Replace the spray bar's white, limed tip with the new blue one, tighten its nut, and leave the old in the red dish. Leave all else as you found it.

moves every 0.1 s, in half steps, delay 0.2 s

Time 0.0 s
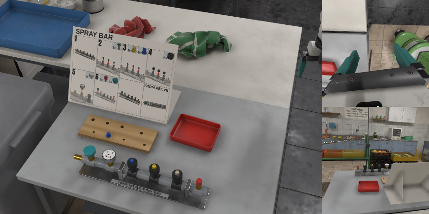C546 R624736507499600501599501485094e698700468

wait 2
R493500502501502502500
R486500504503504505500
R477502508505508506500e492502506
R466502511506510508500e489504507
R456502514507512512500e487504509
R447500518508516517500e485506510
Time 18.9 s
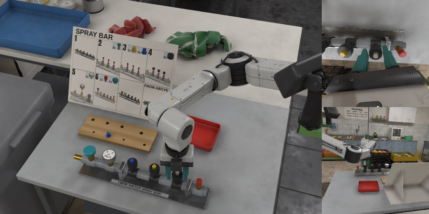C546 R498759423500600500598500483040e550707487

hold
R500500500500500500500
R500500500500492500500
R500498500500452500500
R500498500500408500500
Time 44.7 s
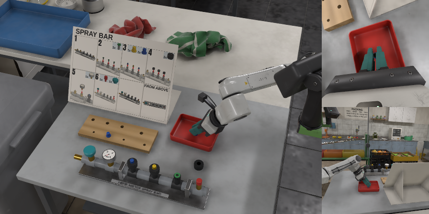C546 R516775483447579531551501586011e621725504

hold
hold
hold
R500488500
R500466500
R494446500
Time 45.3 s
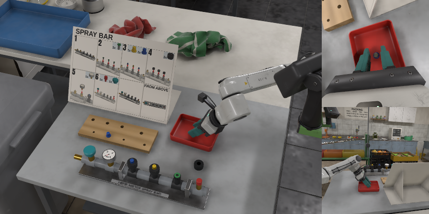C546 R516775483447579531551501586030e621725504

R480434498500498500500
R454442499502496501500
R423464500502494501500
R402482500502492501500e408482506
R396490498501492502500
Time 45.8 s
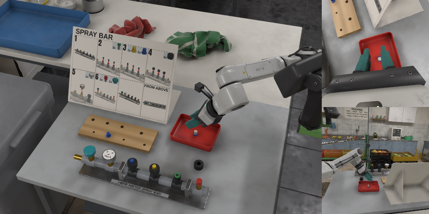C546 R511762482446579531550500587030e614720507

R396492498501492502500
R396494498499490502500
R396492500499490502500
R396494500501492502500
R396496498501492504500
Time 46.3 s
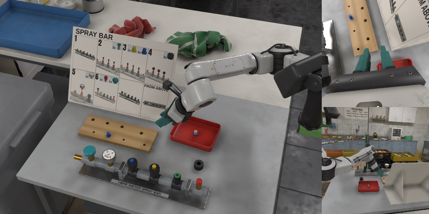C546 R484759482444578527543500590030e590716506

R396496498501490504500
R396496500501490502500
R396496500501492502500
R404504499501492502500
R416516500501492502500
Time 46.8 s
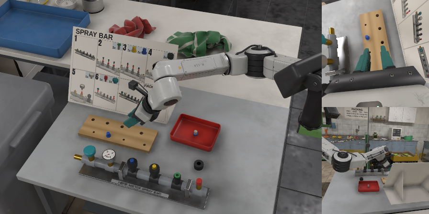C546 R456758482441577523536500593030e568712499

R439526503501494502500
R468534501
R491528502
R499514502
R501504502
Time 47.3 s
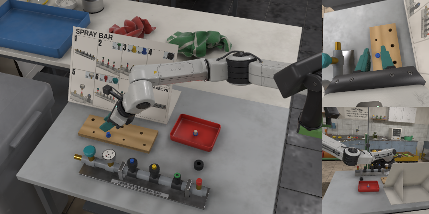C546 R437763482439577520531500595030e553710489

hold
hold
R500516500
R500534500
R500540500
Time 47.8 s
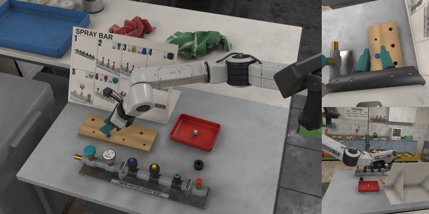C546 R437765482439576520531500595030e553711489

R501532502
R501518502
hold
hold
R500500500500500500470
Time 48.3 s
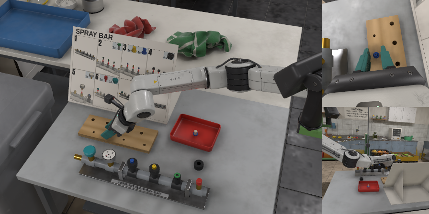C546 R437773482439576520531500595030e553714487

hold
hold
hold
hold
hold
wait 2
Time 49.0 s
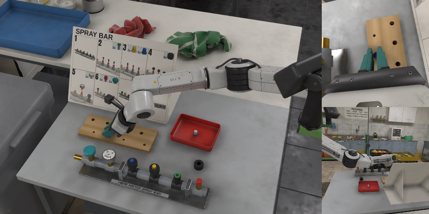C546 R437773482439576520531500595012e553714486

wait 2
R502478501
R503458497
R512448487
R526448474500498500500
R544450457500494500500
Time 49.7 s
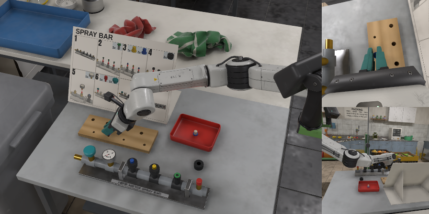C546 R437769482438576520531500595011e554713488

R559454442500494500500
R565458434500494500500
R568462433500494500500
R569466431499494498500
R569468429499492498500e518492516
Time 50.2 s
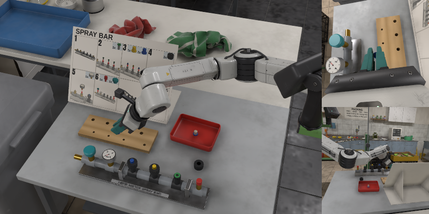C546 R449756470437576518527500596011e561711495

R571472429501492498500
R572476427500494500500
R572478427498494499500
R572480427501492498500
R574486426501492498500
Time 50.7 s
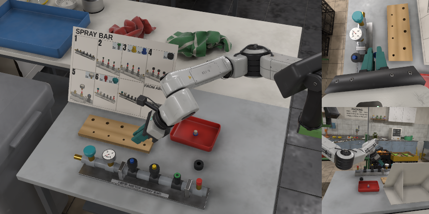C546 R468748451436576514521500598011e567710499

R574492426500494500500
R572496427500494500500
R567500430501494498500
R554514443499494498500
R539526461
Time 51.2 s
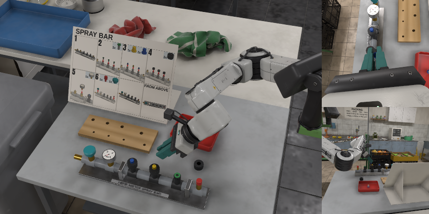C546 R487744432435576510515500599011e567713498

R520534481500498500500
R507534492
R501522498
hold
R502500501
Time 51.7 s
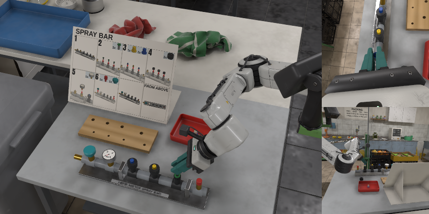C546 R496751423436576508512500599011e566718495

hold
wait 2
R500500500
R500504500
R500508500
R500510500
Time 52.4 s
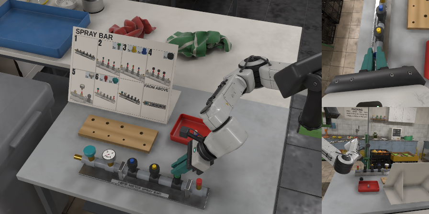C546 R496752423436576507512500599011e567718495

R500510500
R500506500
R500502500
hold
hold
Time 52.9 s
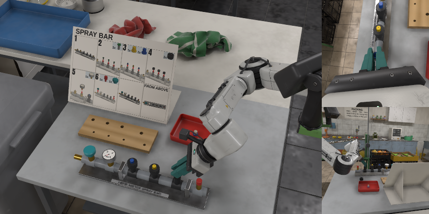C546 R496754423436576507512500599011e567719494

R500500500500500500534
hold
hold
hold
hold
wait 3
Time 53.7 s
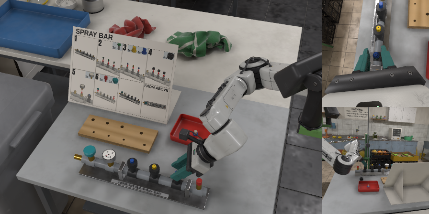C546 R496754423436576507512500599032e567719494

hold
hold
R500476500
R503454503501496498505
R510458509503478490500
R520476516504454480500
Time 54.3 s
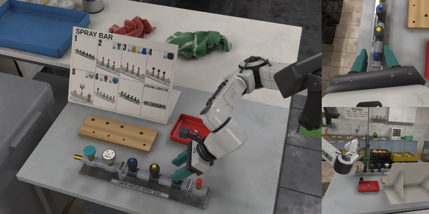C546 R496753423436576508512500599045e567719495

R529492523504434474500
R534502527504422472500
R537512532512418472500
R536518534520418475500
R535522536522416475500
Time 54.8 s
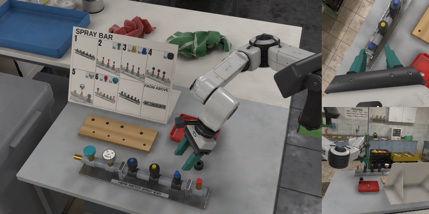C546 R503747429455588483460498592050e575705506

R535524536519416477500e496466507
R535526536522416483500e491474502
R532528534524416490500e486474498
R527530537529418494500e480472496
R525534537531420495500
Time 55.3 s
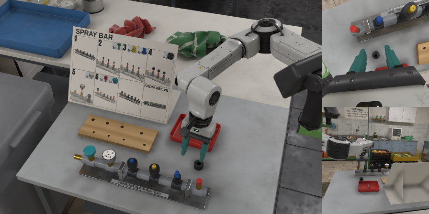C546 R512754438489597481407496537050e576692509

R520540531526430495500
R516546524518446495500
R509546513509470497500
R503542505504490499500
R502526501
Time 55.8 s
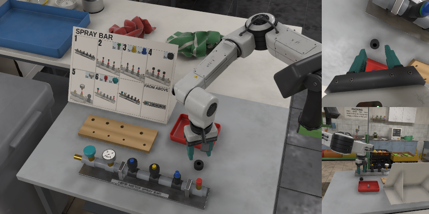C546 R518765446500600499403500475050e570687508

hold
hold
hold
R500512500
R500526500
R500536500
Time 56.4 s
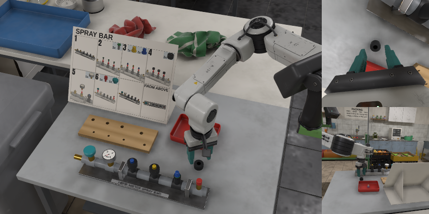C546 R518769446500600500404500474050e570689507

R500536500
R500532500
R500524500
R500514500
hold
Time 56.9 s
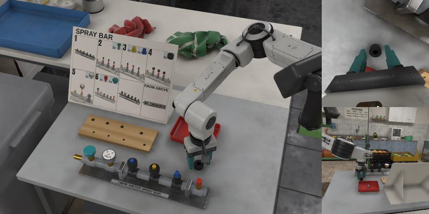C546 R518778446500600500403500474050e569694506

hold
R500500500500500500470
hold
hold
hold
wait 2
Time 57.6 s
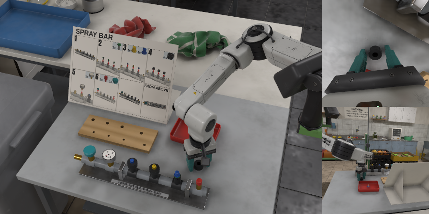C546 R518780446500600500404500474046e569695506

hold
hold
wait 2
R500474500
R501448498500498500500
R495432494500486500500e496464505
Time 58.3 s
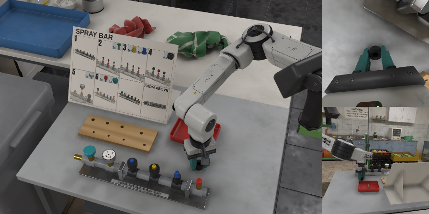C546 R518780446500600500404500474031e569695506

R489426486500470500500
R483430478500446500500
R477436470500426500500
R471444464501414498500
R466448461500412500500
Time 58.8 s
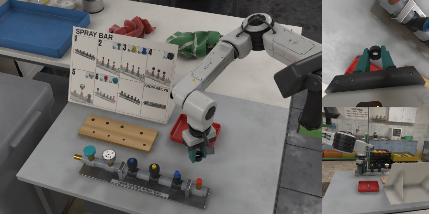C546 R516763444499600500412499453031e567685506

R464452458500412500500
R461458455500414500500e453482467
R460468451500414500500
R458480450500416500500
R464494458500428500500
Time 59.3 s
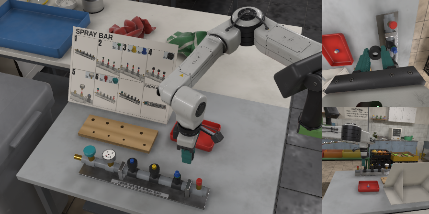C546 R507749433500600500473500404031e554676498

R474510469500446500500
R485524481499470502500
R494530492
R499520498500498500500
hold
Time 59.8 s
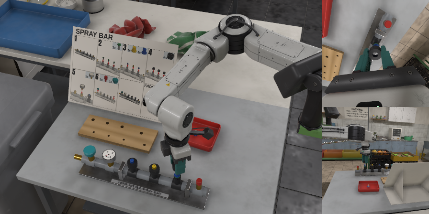C546 R498749423500600500529500404031e545676490

hold
hold
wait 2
R500504500
R500508500
R500510500
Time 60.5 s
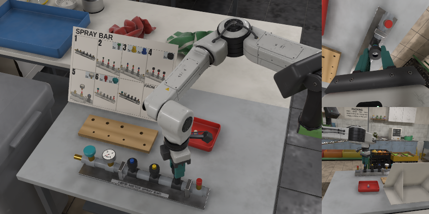C546 R498752423500600500530500405031e545678489

R502510501
R502512501
R500512500
R500510500
R500510500
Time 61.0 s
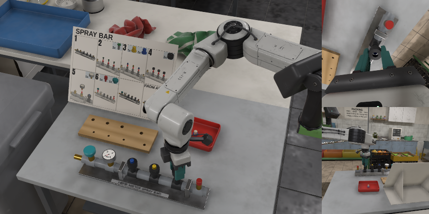C546 R498755423500600500530500405031e544680489

R500510500
R500512500
R500508500
hold
hold
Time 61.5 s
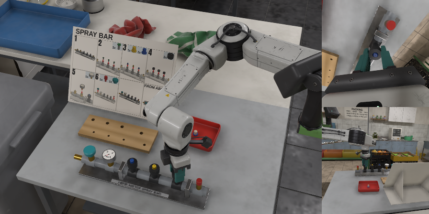C546 R498758423500600500530500405031e544681489

R500502500499548502500
R500502500500596500500
R500502500500616500500e502514501
R500502500500620500500
R500502500500620500500
R500502500500618500500
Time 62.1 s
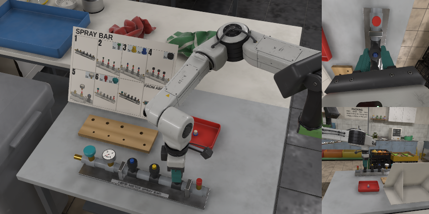C546 R498758423500600500486500401031e545683489

R500502500500618500500
R500502500500620500500e504518501
R500502500500620500500
R500502500500620500500
R498502499500620500500
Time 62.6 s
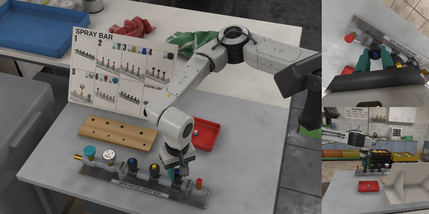C546 R498758423500600500403500477031e545685490

R498502499500618500500
R498502499500618500500
R498500499500620500500e502520499
R498500499500620500500
R498500499500620500500
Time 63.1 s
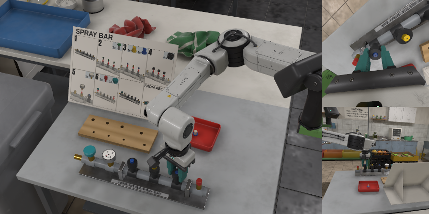C546 R498758423500600500435500576031e546688489

R498500499498620499500
R498500499498618499500
R498500499500618500500e506526500
R498500499499620502500
R498500499499620502500
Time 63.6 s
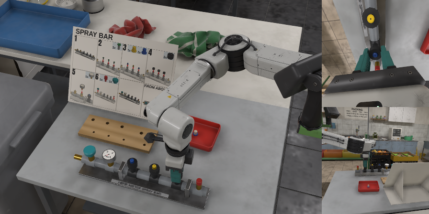C546 R498758423500600500537500593031e547693489

R498500499500620500500
R498500499500618500500
R498500501499610502515
R499500502499570502509
R499500502500526500500
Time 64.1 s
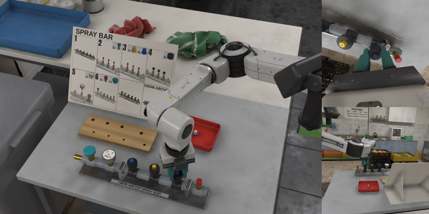C546 R498759423500600500600500509031e548699489

hold
hold
hold
R501500498500492500500
R501500498500452500500
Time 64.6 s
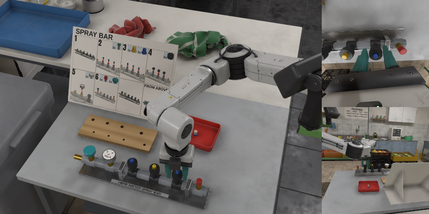C546 R498759423500600500598500478040e548701488

R500498500499408502500
R500498500499388502500
R500500500500384500500e496484501
R500500500500382500500
R500500500500382500500
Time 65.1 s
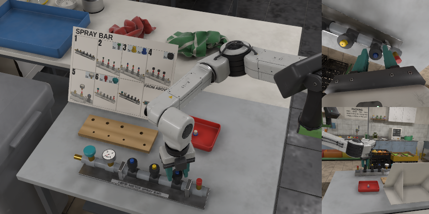C546 R498759423500600500594500534040e548697489

R500498500500382500500
R500498500500382500500
R502498501500382500500
R502500501500382500500
R501500498500382500500
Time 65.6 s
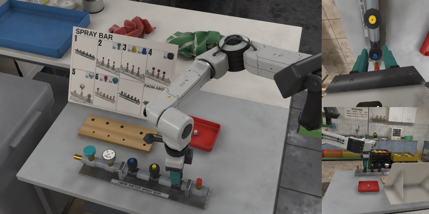C546 R498759423500600500513500599040e546692489

R500498500500384500500e498492499
R500500500500384500500
R500500500500382500500
R500498500500382500500
R500498500500382500500
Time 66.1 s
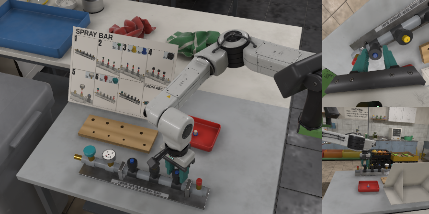C546 R498759423500600500418500558040e546688489

R500500500498382499500
R500500500498382499500
R499498502500384500500
R500498500500384500500e497496497
R502500499500382500500
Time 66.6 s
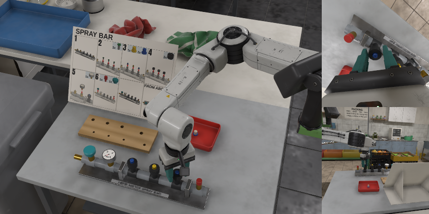C546 R498759423500600500411500454040e545684489

R502500501500382500500
R500500500500382500500
R500500500500390500480
R500498500500432500500
R500498500500474500500
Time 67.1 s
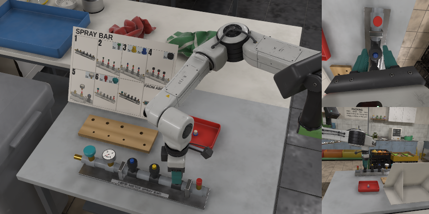C546 R498759423500600500500500400040e544682489

hold
hold
hold
R500500500500510500500
R500500500500550500500
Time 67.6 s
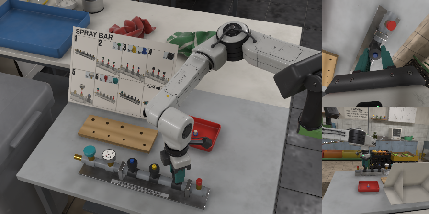C546 R498759423500600500531500405031e544681489

R500500500500592500500
R500500500500612500500e502512501
R500500500500616500500
R500500500500618500500
R500500500500618500500
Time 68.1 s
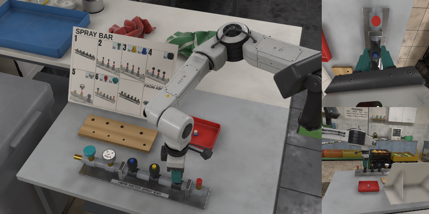C546 R498759423500600500485500401031e545683489

R500500500500618500500e504518501
R500500500500618500500
R500500500500618500500
R501500498500618500500
R499500498500618500500
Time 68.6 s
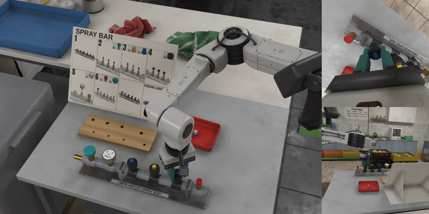C546 R498759423500600500402500478031e545686490

R499500498500618500500
R498500499500618500500
R498500499498618499500
R498500499498618499500e504522499
R498500499500618500500
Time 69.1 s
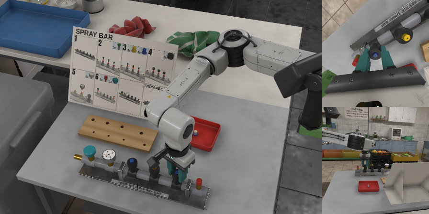C546 R498759423500600500436500576031e546688489

R498500499500618500500
R498500499500618500500
R498500499500616500500e506526500
R498500501500616500500
R498500501500618500500
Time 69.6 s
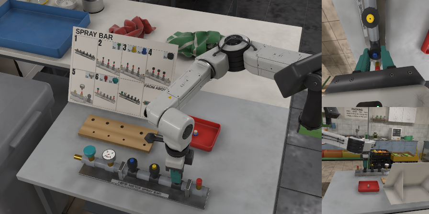C546 R498759423500600500538500592031e547693489

R498500501499618502500
R498500501500618500500
R498500501500610500500
R499500502499570502500
R499500502500526500500
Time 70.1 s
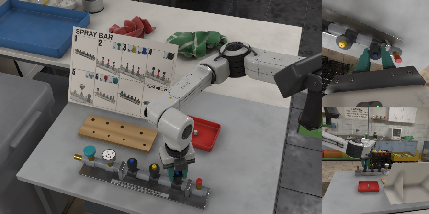C546 R498759423501600500600499510031e548699489

hold
hold
R499500502502500501515
R499500502502500501509
hold
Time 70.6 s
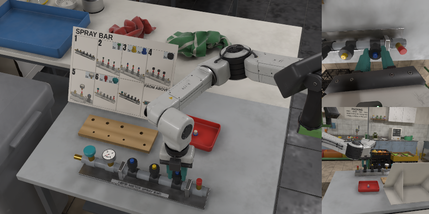C546 R498759423500600500598500478031e548701488

hold
hold
hold
R500500500500492500500
R500500500500450500500
R500500500500408500500
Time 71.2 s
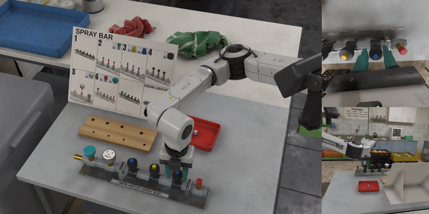C546 R498759423500600500598500478040e548701488

R500498500500388500500
R501498498498382499500e497482503
R500498500500382500500
R500500500500382500500
R502500501500382500500
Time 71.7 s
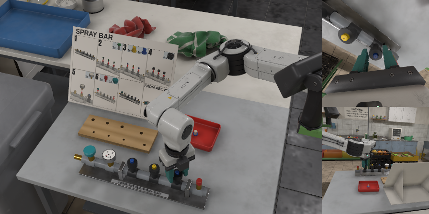C546 R498759423500600500584500554040e547696489

R500500500500382500500
R501498498500382500500
R501498498498384499500e499490502
R502498501498384499500
R499500502500382500500
